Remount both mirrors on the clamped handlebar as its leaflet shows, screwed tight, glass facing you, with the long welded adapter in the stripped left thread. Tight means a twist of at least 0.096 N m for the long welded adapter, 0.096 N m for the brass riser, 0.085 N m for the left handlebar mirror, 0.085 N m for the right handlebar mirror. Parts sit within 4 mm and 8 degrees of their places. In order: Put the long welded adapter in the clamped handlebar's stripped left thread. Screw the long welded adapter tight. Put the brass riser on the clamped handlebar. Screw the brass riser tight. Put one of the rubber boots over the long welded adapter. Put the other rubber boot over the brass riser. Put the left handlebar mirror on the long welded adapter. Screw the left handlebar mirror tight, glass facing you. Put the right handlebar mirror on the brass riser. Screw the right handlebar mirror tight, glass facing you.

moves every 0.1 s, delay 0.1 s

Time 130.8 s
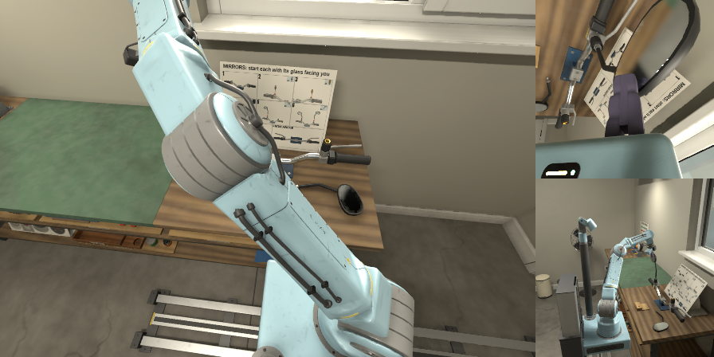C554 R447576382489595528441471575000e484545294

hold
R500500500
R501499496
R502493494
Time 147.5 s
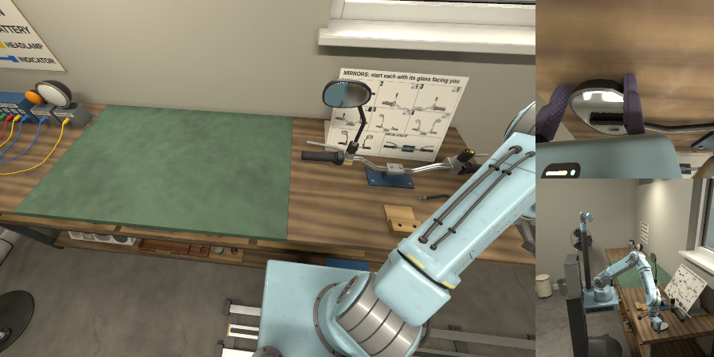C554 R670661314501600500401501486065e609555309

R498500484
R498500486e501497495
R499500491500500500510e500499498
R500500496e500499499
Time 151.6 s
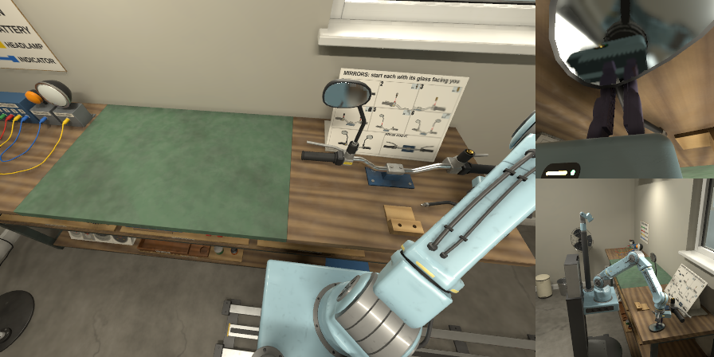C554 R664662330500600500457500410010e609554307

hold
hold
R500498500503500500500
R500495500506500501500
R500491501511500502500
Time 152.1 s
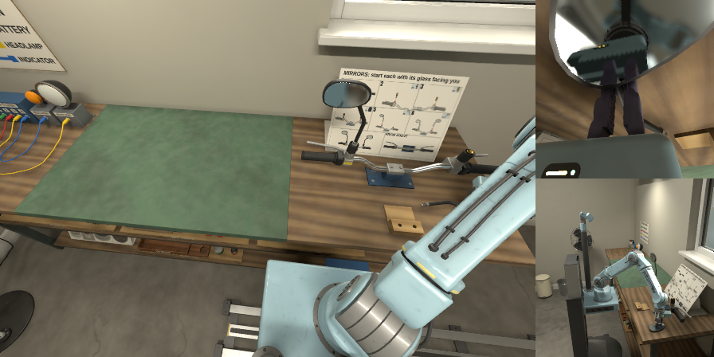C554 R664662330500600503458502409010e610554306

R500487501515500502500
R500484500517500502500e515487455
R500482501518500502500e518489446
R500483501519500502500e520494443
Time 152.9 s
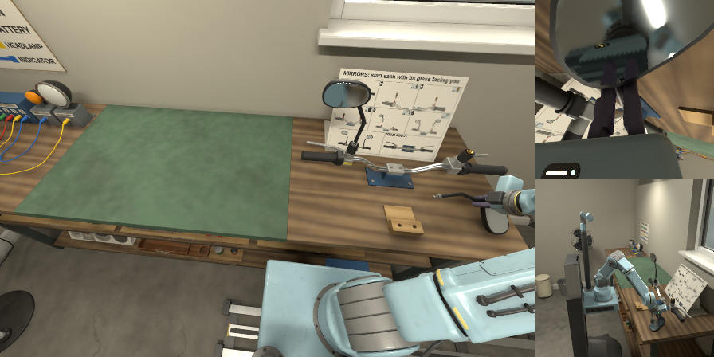C554 R664650331494586551456544421010e622549268

R500486501518500502500e519525441
R500484502518499500500e516527445
R500480503517498497500e511525452
R500474505515497490500e505519459
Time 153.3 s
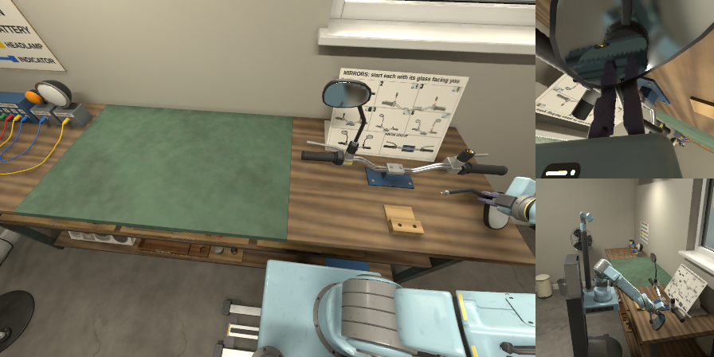C554 R664643332493569572457563435010e629558243

R500468506512495484500e500513465
R499464508511494480500e498510471
R499463509510494478500e497508475
R499462509510494477500e498509479
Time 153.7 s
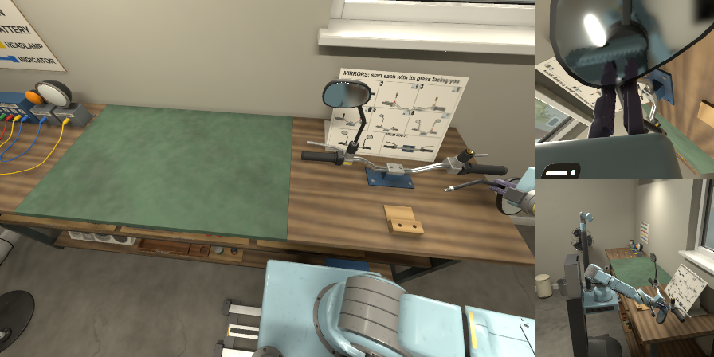C554 R664629335503555583481582446010e630564228

R499462509510495477500e499509482
R499463509510495477500e500510485
R499463509510494476500e501511488
R499465509509494477500e502511491
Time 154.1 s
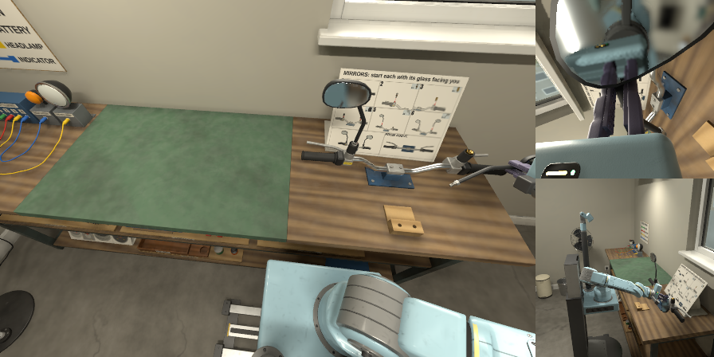C554 R663612339513540591516589458010e629568220

R499465509509495477500e503511494
R500466509509495476500
R499467509509495476500
R499466509509495476500
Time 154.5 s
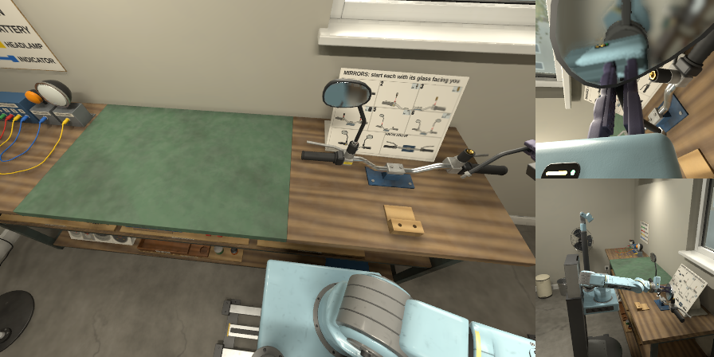C554 R663596343517523596551582472010e630572217

R499467509508495476500
R499470511508495478500
R499474514507496481500
R500483518505497487500
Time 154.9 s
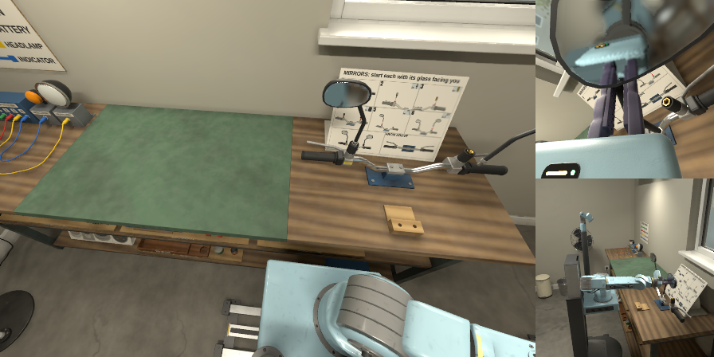C554 R663583348514506599577562485010e633579218

R501492520503498491500
R501501515502499495500
R501505507
R501504501
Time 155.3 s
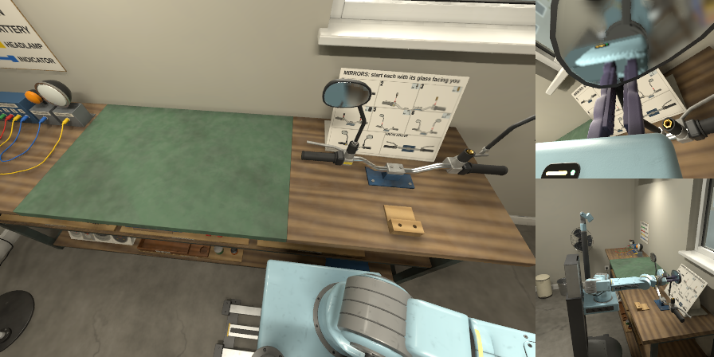C554 R663581355512500599584553490010e638583225

hold
R499500500
hold
R500500501
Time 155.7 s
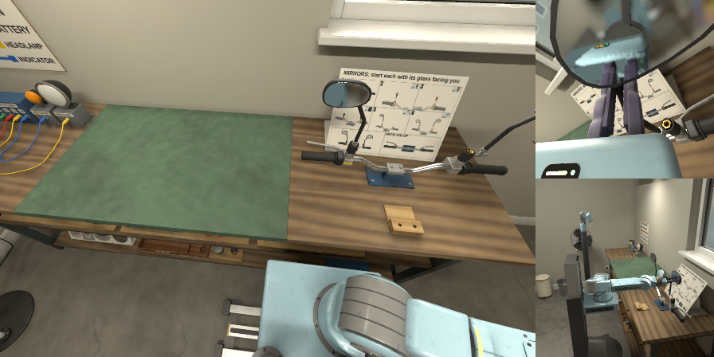C554 R663581355512500599584553490010e638584225

R501501504
R501502507500500499500
R502504512500499499500
R503505514500499498500
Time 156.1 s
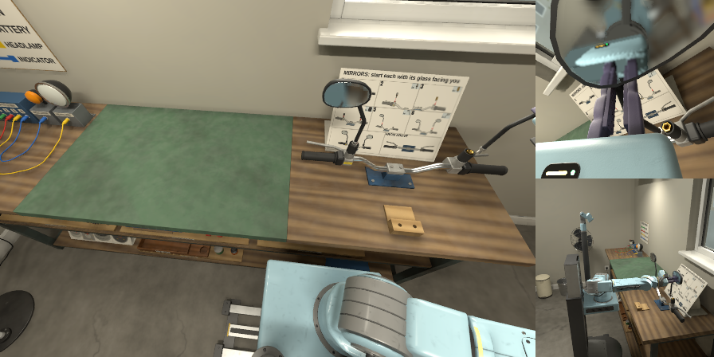C554 R663582357512500599585552490010e639584227

R502506511
R499505506
R499503502
hold
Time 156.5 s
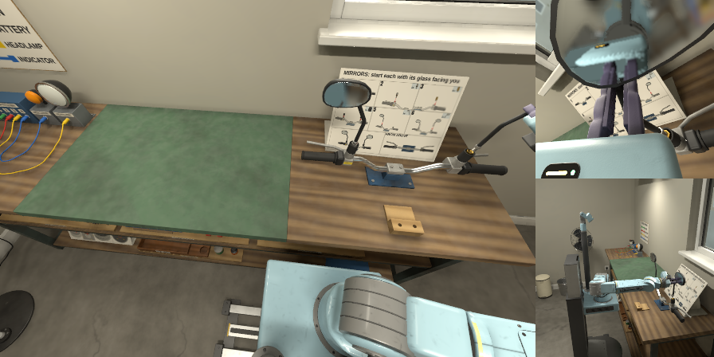C554 R664584362511500599585551490010e640586231

hold
hold
R500500500501499500500
R499502501
R498506503
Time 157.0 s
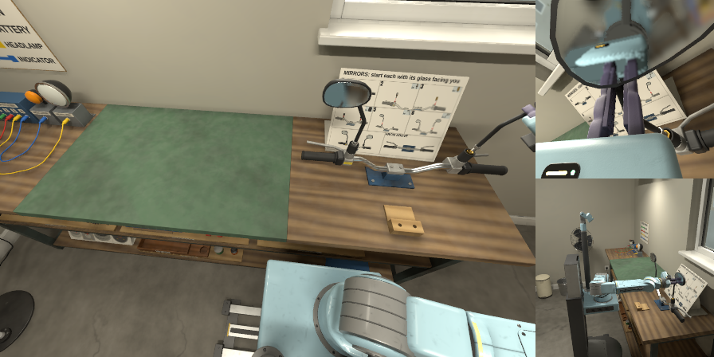C554 R664585362511499599585551491010e641588231

R496508505
R497507503
R498506502
hold
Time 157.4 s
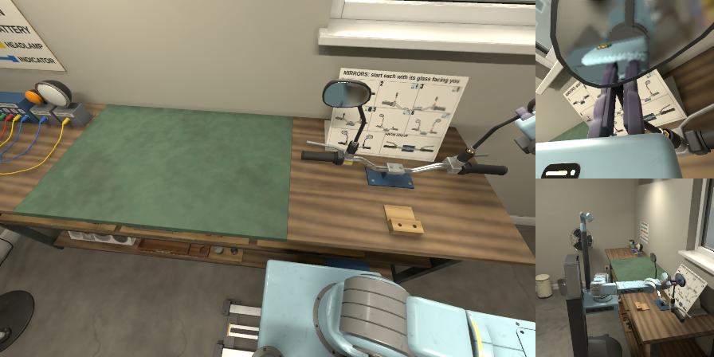C554 R663588363510499599586551491010e641587232

hold
R499500500500504500500e490469503
R501501498500508500500e480444507
R501504498500506500500e484458507
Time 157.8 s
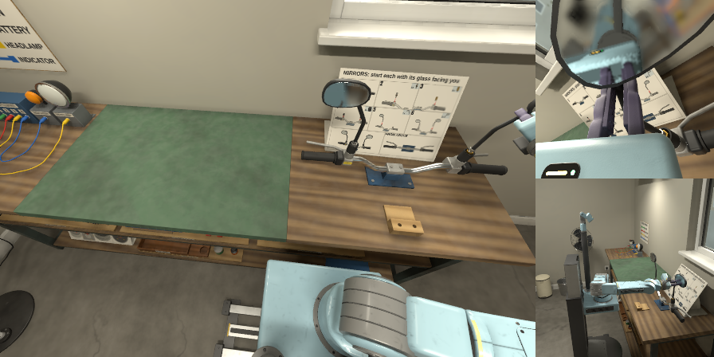C554 R663588363513499599585551489010e640583232

R500507499e493482505
R500508500e498495502
Re499499501
hold
